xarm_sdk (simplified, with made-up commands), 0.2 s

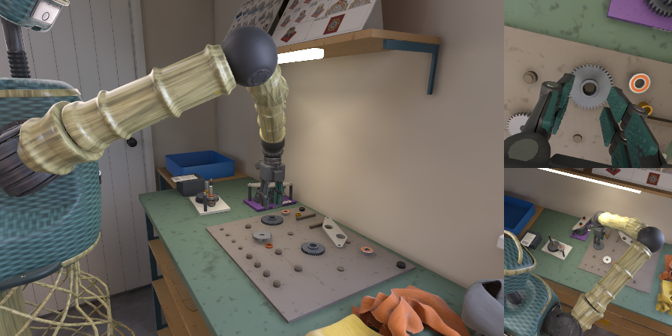R 758 -68 88, -1 1 -100, 100 -3 -1, 46. Base. Camera 236 -998 499, 42 87 -26, 90 -43 0
arm.set_servo_cartesian([758.1, -68.4, 87.5, -179.4, -0.7, 88.3])
arm.set_gripper_position(350)
base.move(0.0, 0.0, 0.0)

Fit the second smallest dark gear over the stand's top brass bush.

arm.set_servo_cartesian([759.5, -71.6, 82.7, -180.0, -0.5, 88.3])
